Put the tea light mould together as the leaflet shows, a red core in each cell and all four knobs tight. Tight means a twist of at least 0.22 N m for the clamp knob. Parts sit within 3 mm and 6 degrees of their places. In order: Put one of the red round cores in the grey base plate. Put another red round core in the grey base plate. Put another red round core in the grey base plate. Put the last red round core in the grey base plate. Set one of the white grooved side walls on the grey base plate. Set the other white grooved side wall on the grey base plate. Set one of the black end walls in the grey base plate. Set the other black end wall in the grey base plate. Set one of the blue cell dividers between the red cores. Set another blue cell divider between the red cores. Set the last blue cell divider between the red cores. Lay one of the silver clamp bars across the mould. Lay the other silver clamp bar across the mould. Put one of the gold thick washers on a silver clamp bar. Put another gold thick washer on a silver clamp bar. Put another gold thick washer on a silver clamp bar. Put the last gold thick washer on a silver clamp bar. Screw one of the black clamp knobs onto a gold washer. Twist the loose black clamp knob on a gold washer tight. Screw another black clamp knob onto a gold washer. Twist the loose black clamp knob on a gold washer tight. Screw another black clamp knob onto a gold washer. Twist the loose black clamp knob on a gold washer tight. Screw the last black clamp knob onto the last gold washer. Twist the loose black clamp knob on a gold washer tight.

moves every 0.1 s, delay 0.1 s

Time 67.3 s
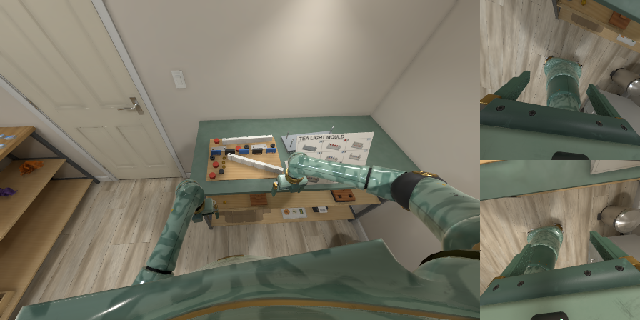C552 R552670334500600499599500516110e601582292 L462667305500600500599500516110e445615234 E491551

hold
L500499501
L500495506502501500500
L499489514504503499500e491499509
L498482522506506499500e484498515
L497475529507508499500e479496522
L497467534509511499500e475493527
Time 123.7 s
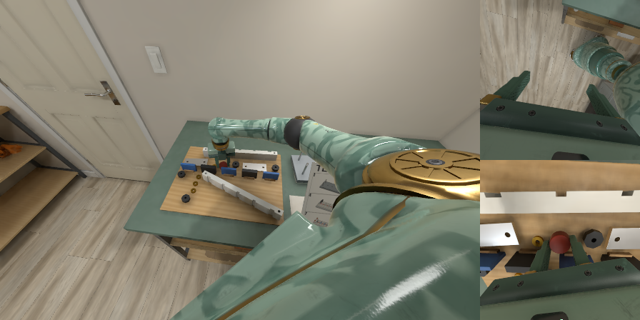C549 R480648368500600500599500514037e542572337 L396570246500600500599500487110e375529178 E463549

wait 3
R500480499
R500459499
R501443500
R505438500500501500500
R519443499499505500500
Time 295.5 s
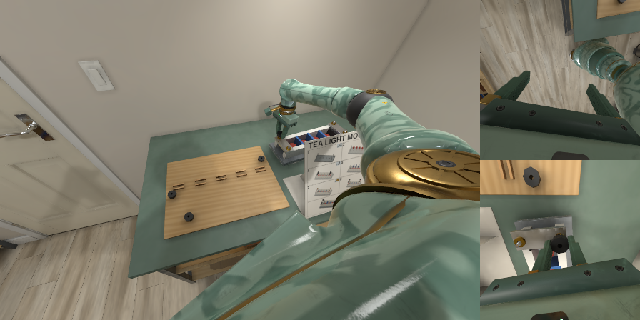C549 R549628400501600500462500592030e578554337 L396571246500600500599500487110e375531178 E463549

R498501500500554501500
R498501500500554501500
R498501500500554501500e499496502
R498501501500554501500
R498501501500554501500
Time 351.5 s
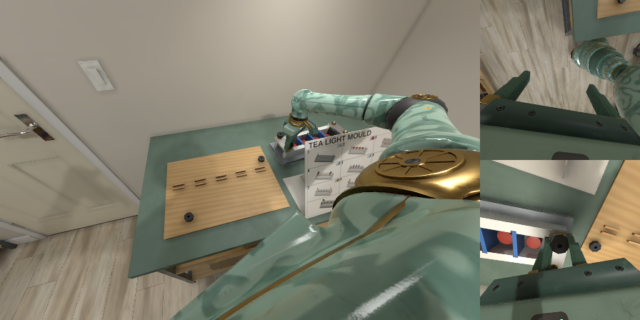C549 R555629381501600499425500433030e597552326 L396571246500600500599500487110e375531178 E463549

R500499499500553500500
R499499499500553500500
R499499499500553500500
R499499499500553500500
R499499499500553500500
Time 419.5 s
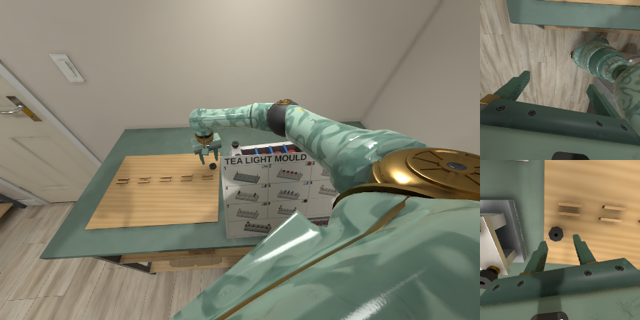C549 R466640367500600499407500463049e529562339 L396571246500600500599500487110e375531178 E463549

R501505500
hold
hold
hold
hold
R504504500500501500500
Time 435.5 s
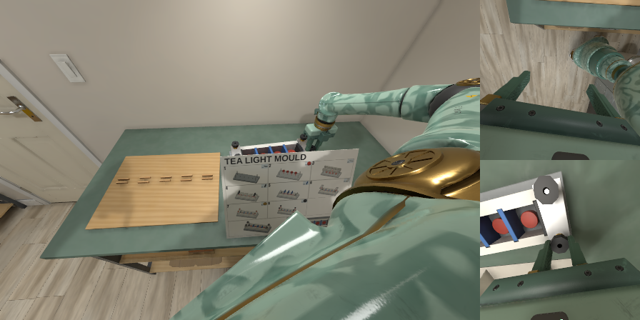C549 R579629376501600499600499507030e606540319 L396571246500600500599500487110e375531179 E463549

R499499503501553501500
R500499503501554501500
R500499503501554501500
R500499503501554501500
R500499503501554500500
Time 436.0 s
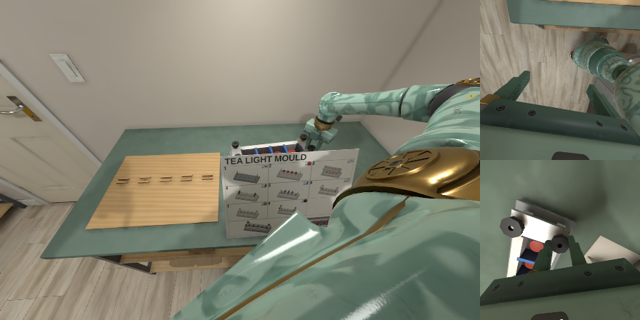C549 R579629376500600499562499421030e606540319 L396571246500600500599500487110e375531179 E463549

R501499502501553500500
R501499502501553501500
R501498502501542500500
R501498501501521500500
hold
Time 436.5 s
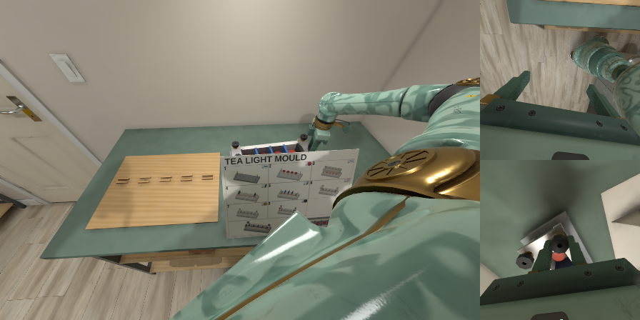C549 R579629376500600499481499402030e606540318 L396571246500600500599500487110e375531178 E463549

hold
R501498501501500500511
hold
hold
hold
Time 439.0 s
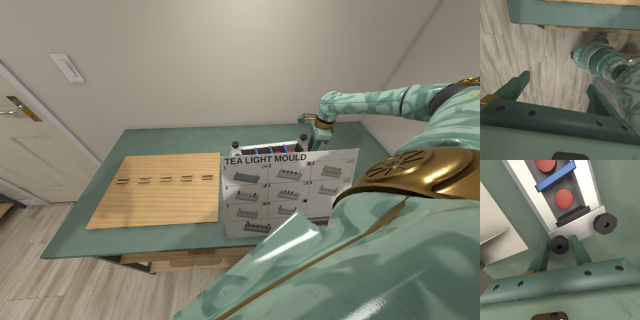C549 R579629377500600500500500600041e606540318 L396571246500600500599500487110e375531178 E463549

R500500500501447500500
R501500500500447500500
R500499500500447499500
R500499500501447500500
R500500500501447500500
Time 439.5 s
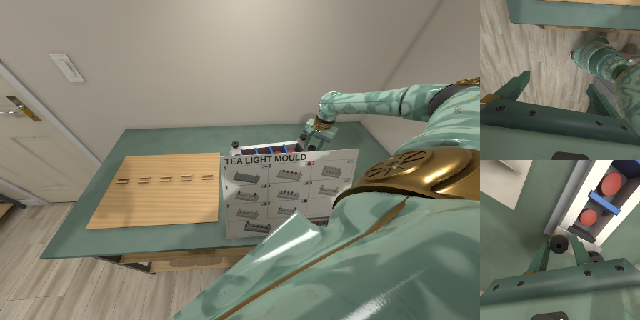C549 R579629377500600500417500556041e606540318 L396571246500600500599500487110e375531178 E463549

R501500499501447500500
R500500499500446500500
R500500500500447500500
R500500500501450500500
R500500500501468500500
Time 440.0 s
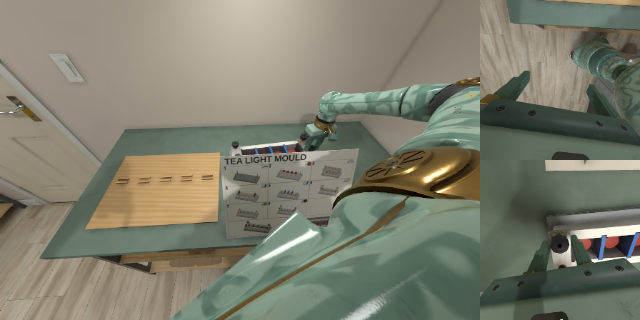C549 R579629377500600500407500462041e606540318 L396571246500600500599500487110e375531178 E463549

hold
hold
hold
R500500500500500500460
R500500499500500500460
R500500500500500500469
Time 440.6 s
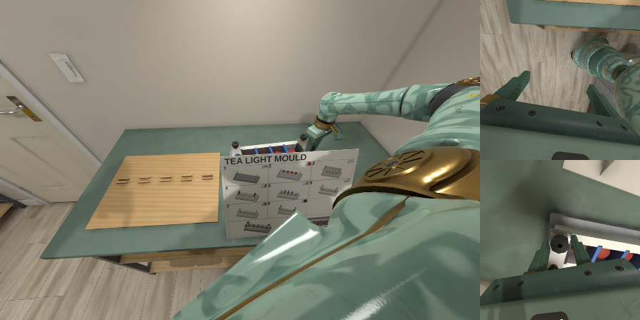C549 R579629377500600500416500445030e606540318 L396571246500600500599500487110e375531178 E463549

hold
R500500500500512500500
R500500500500533500500
R500500499499548500500
R500500499499553500500
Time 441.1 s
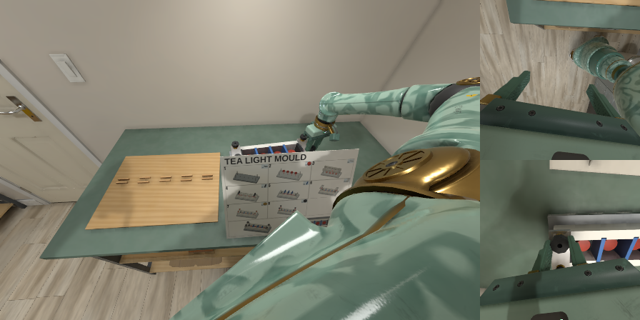C549 R579629377500600500404500474030e606540318 L396571246500600500599500487110e375531178 E463549

R500500499499553500500
R499500499499553501500
R499500499499553501500
R499499499499553501500
R498499499499554501500
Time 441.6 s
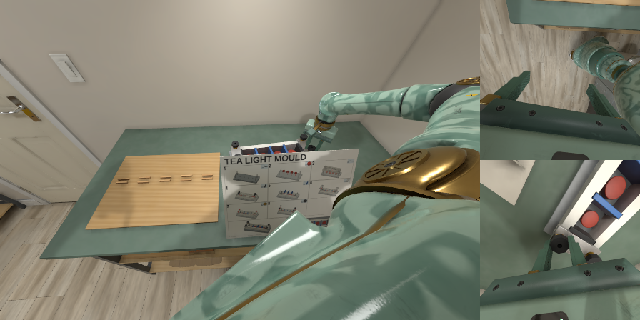C549 R580629377501600500424501565030e606540318 L396571246500600500599500487110e375531178 E463549

R498499500500554501500
R498499500500553502500
R498499500500553502500
R498499501500553502500
R498499501500553502500
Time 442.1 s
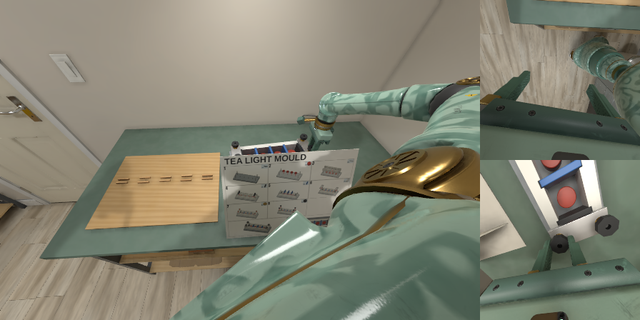C549 R580629376501600500512500599030e606540318 L396571246500600500599500487110e375531178 E463549

R498499501500554501500
R498499502500554501500
R498499502501554501500
R498499502501553501500
R498499502501553501500
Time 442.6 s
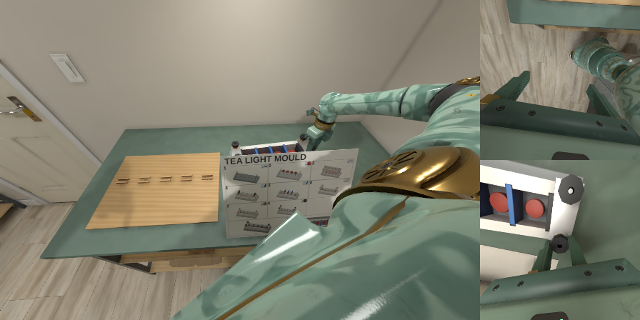C549 R580629376501600499589499545030e606540319 L396571246500600500599500487110e375531179 E463549

R499499503501553501500
R499499503501554501500
R499499503501554501500
R500499503501553501500
R500499503501553501500
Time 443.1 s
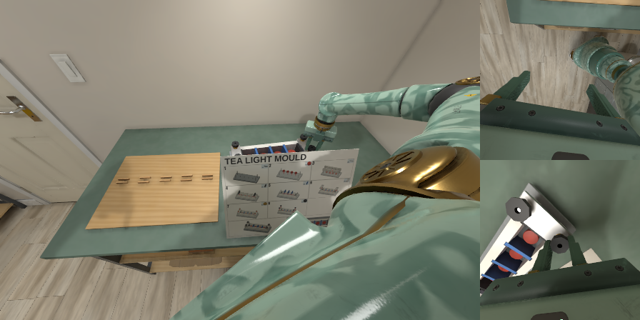C549 R579629376501600499587499451030e606540319 L396571246500600500599500487110e375531179 E463549

R500499503501554501500
R500499502501554501500
R501499502501553501500
R501499502501553501500
R501499502501542501500
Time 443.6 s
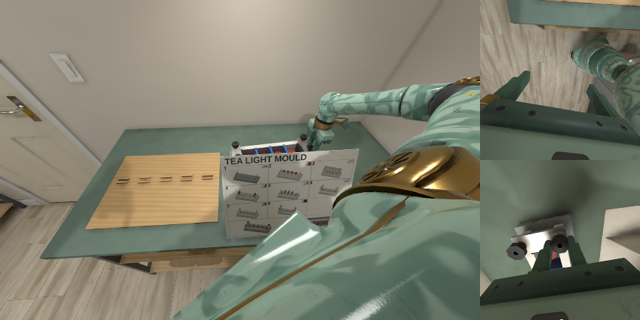C549 R579629376500600499508499400030e606540319 L396571246500600500599500487110e375531178 E463549

R501499501501521500500
hold
hold
hold
R501499501501500500511
hold
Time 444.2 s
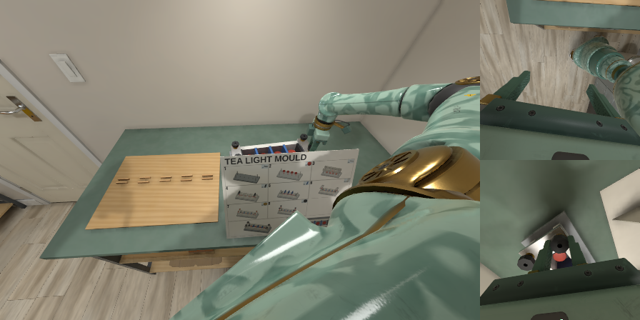C549 R579629376500600499479499402030e606540319 L396571246500600500599500487110e375531178 E463549

hold
hold
R500499500500488500500
R500499500500467500500
R500499500500453500500
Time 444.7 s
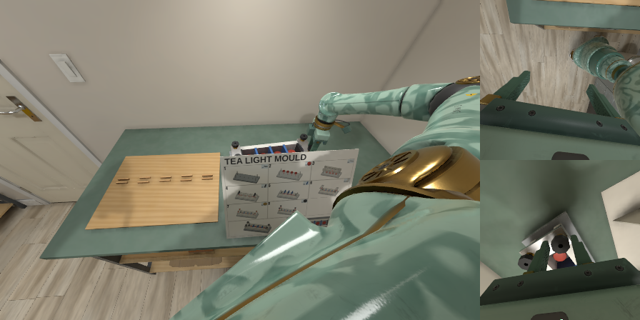C549 R579629377500600500486500401041e606540319 L396571246500600500599500487110e375531178 E463549

R500500499500448500500
R500500499500447500500
R500500500500446500500
R500499500501446500500
R500499500501447500500
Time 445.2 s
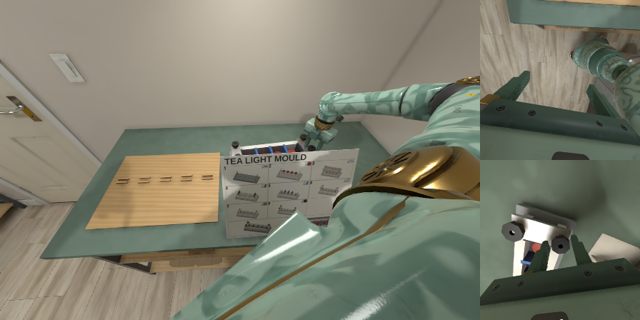C549 R579629377500600500571500429041e606540319 L396571246500600500599500487110e375531178 E463549

R500500499500447499500
R500500500500447499500
R500500500500447500500
R500499500500447500500
R500499499501447500500
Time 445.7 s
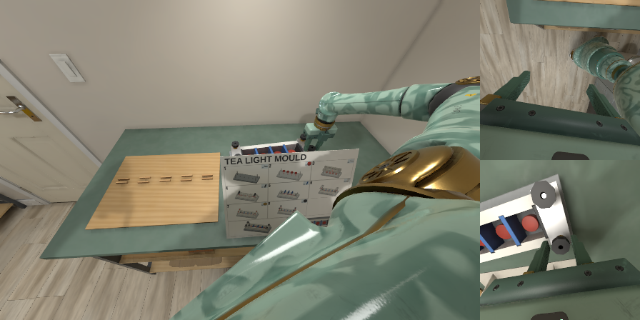C549 R579629377500600500598500519041e606540319 L396571246500600500599500487110e375531178 E463549

R500500500501446500500
R501500500500446499500
R501500500500447499500
R500500500500447500500
R500499499501447500500
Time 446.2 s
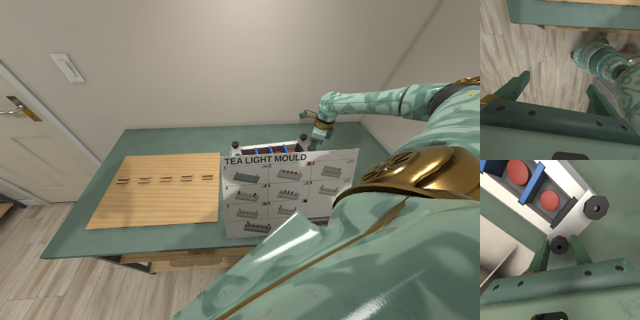C549 R579629377500600500538500593041e606540319 L396571246500600500599500487110e375531178 E463549

R500499499501447500500
R500500499500447500500
R500500500500447500500
R500500500501447500500
R501499500501447499500
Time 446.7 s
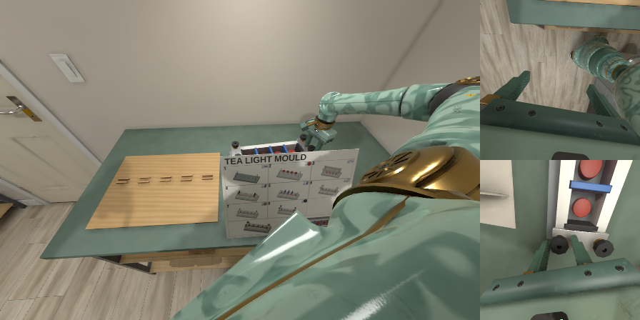C549 R579629377500600499445500583041e606540319 L396571246500600500599500487110e375531178 E463549

R500499499501447499500
R500500500500447500500
R500500500500446500500
R500500500501446500500
R500500500501447500500
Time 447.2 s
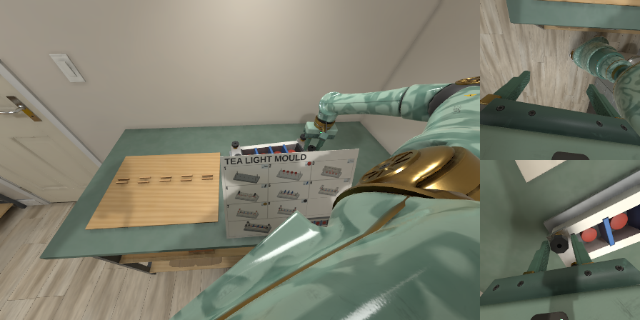C549 R579629377500600500400500500041e606540319 L396571246500600500599500487110e375531178 E463549

R500500499500459500500
R500500499500479500500
hold
R501500500
hold
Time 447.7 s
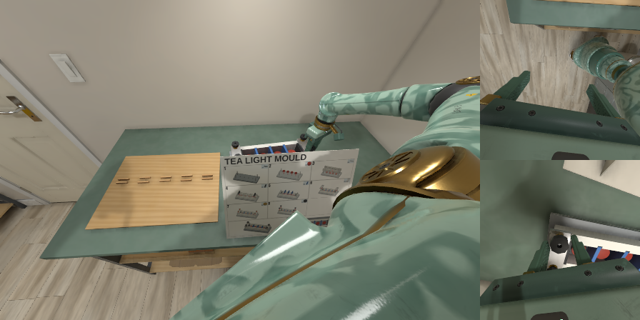C549 R579629376500600500416500445041e606540319 L396571246500600500599500487110e375531178 E463549

R500500500500501500460
R500500500500500500460
R500499500500500500469
hold
R500499500500512500500
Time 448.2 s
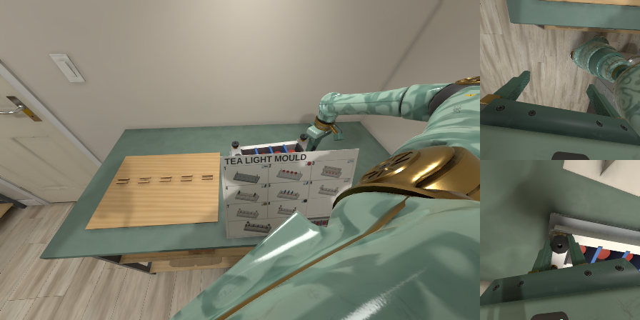C549 R579629377500600500416500445030e606540319 L396571246500600500599500487110e375531178 E463549

R500499500500533500500
R500499500500548500500
R500499500499552500500
R500499500499553500500
R499499500499553501500
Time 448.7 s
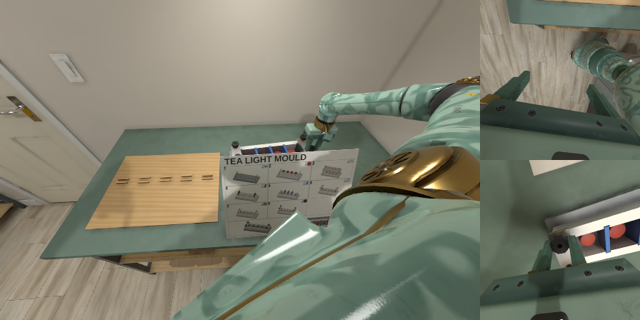C549 R579629377500600500400500503030e606540319 L396571246500600500599500487110e375531178 E463549

R499499500500553501500
R499499500500553501500
R499499500500554501500
R499499500500554501500
R498499500500553501500
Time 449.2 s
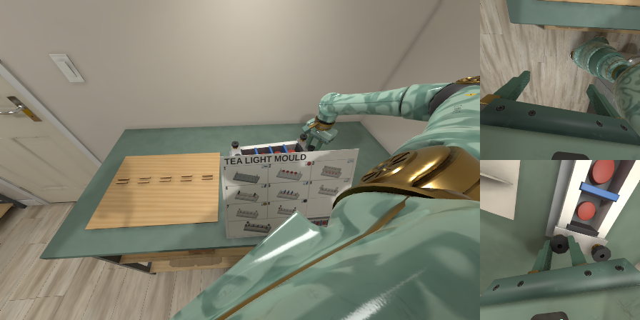C549 R580629376501600500447500585030e606540319 L396571246500600500599500487110e375531178 E463549

R498499501500553502500
R498499501500554502500
R498499501500554501500
R498499501500553501500
R498499501500553501500
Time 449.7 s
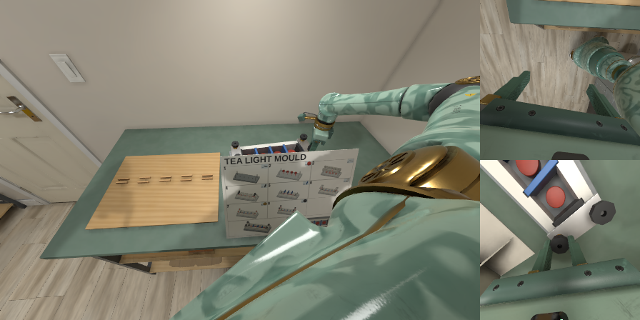C549 R580629376501600500541500591030e606540319 L396571246500600500599500487110e375531179 E463549

R498499502500553501500
R499499502500554501500
R499499502501554501500
R499499502501553501500
R499499502501553501500
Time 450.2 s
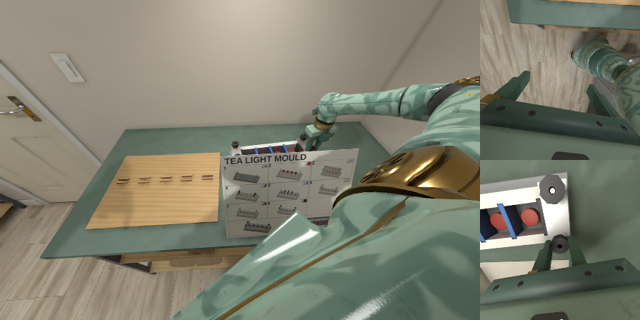C549 R580629376501600499599499517030e606540319 L396571246500600500599500487110e375531179 E463549

R499499502501553501500
R499499502501554501500
R500499502501554501500
R500499502501554501500
R500499502501553501500
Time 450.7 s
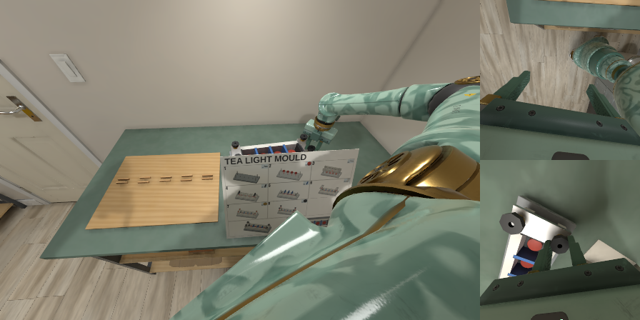C549 R579629376501600499569499428030e606540319 L396571246500600500599500487110e375531178 E463549

R500498502501553501500
R500498502501554501500
R500498501501542501500
R500498501501521500500
hold
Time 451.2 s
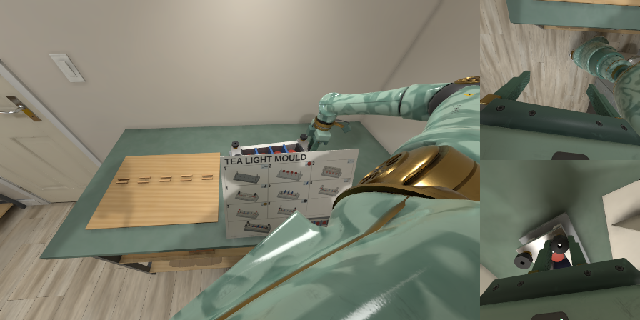C549 R579629376500600499484499401030e606539319 L396571246500600500599500487110e375531178 E463549

hold
hold
R501498501501500500511
hold
hold
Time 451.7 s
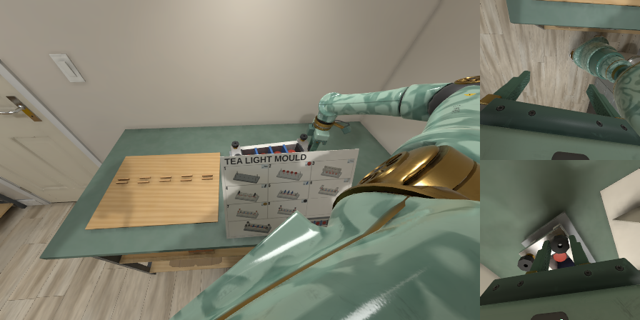C549 R579629377500600500479500402041e606540319 L396571246500600500599500487110e375531178 E463549

hold
R500501499500488500500
R500500499500467500500
R500500499500452500500
R500499500500447500500
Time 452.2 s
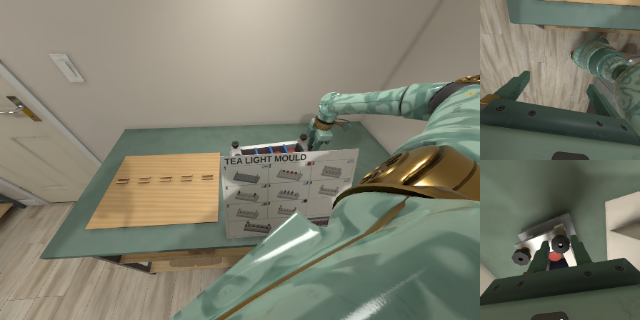C549 R579629377500600500510500401041e606539319 L396571246500600500599500487110e375531178 E463549

R500500500500447500500
R500500500500447500500
R500500499501447500500
R500500499501447500500
R500499500500447499500
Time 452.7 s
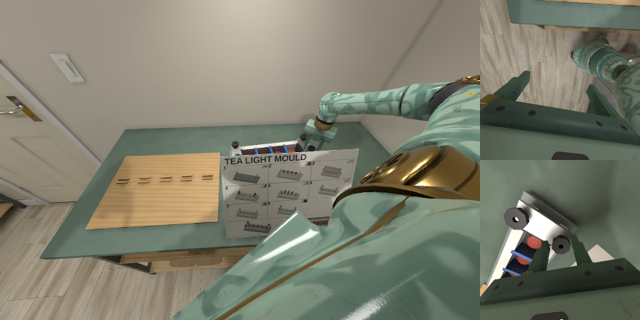C549 R579629376500600500588500453041e606539319 L396571246500600500599500487110e375531178 E463549

R500499500500447499500
R500500500500446500500
R500500500501446500500
R500499500501447500500
R501499499500447499500
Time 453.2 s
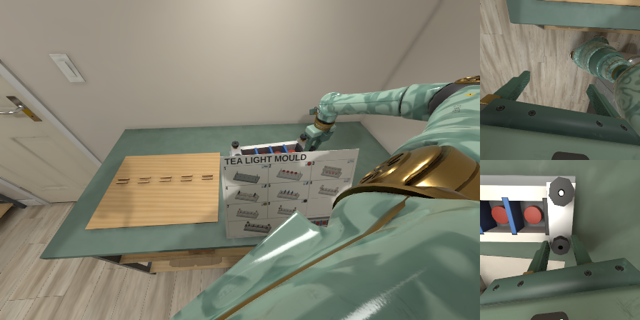C549 R579629377500600500588500547041e606539319 L396571246500600500599500487110e375531178 E463549

R501500499500447499500
R500500500500447500500
R500499500501447500500
R500499500501447500500
R500500499500447500500
